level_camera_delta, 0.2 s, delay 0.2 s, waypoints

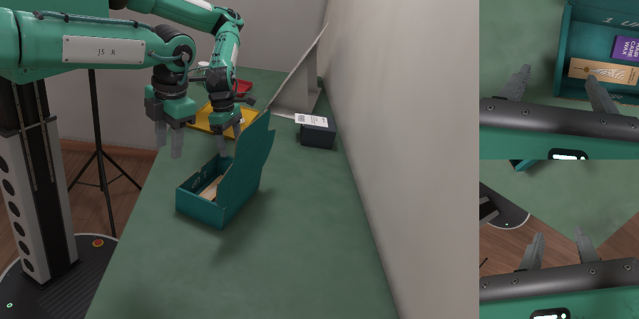R -101 436 699, -1 100 1, 68 1 -73, 44. L 43 617 1021, 27 95 -16, -49 0 -87, 81. Base. Camera 731, 6 54 84, 99 -11 0

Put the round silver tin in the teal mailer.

R500500499 L515516676500498500500 B500500500
